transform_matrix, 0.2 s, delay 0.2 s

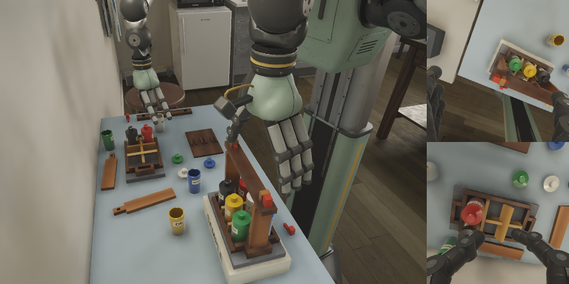R 458 -292 187, 0 6 -100, -6 100 6, 31, tips 0 -25 145, 23 101 130, 0 24 146, -23 101 131. L 454 264 365, 0 0 -100, 9 -100 0, 126, tips 0 76 145, 23 -74 147, 0 -74 147, -23 -74 147. Base. Camera 717 552 657, -42 -71 -57, -86 51 0
right matrix: -0.998 -0.060 0.001 0.458 -0.060 0.996 0.065 -0.292 -0.005 0.065 -0.998 0.187; gripper: 0.031; thumb: 0.000 -0.025 0.145; index: 0.023 0.101 0.130; middle: 0.000 0.024 0.146; ring: -0.023 0.101 0.131
left matrix: 0.996 0.086 0.004 0.454 0.086 -0.996 0.004 0.264 0.005 -0.004 -1.000 0.365; gripper: 0.126; thumb: 0.000 0.076 0.145; index: 0.023 -0.074 0.147; middle: 0.000 -0.074 0.147; ring: -0.023 -0.074 0.147
base: 0.000 0.000 0.000

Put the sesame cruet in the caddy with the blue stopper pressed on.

right matrix: -0.913 -0.406 -0.027 0.375 -0.407 0.912 0.054 -0.205 0.003 0.061 -0.998 0.174; index: 0.023 0.103 0.128; ring: -0.023 0.103 0.129
left matrix: 0.996 0.086 0.005 0.455 0.086 -0.996 0.004 0.264 0.005 -0.004 -1.000 0.365
